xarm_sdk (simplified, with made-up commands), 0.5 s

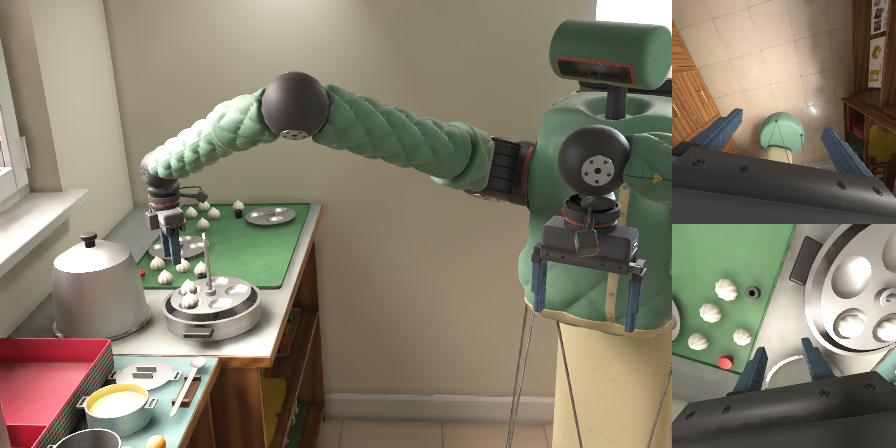R 446 -877 111, 0 0 -100, 46 89 0, 48. L 686 131 322, 0 0 -100, 0 -100 0, 110. Base. Camera 1647 388 830, -77 -52 -36, -54 84 -5
right.set_servo_cartesian([445.9, -877.5, 111.1, 179.9, 0.0, 152.9])
right.set_gripper_position(373)
left.set_servo_cartesian([685.7, 131.4, 322.4, -179.9, 0.1, 0.0])
left.set_gripper_position(850)
base.move(0.0, 0.0, 0.0)

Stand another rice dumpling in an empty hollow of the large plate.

right.set_servo_cartesian([405.9, -949.3, 73.4, 180.1, 0.1, 159.4])
left.set_servo_cartesian([685.2, 131.4, 322.9, -179.9, 0.1, 0.0])
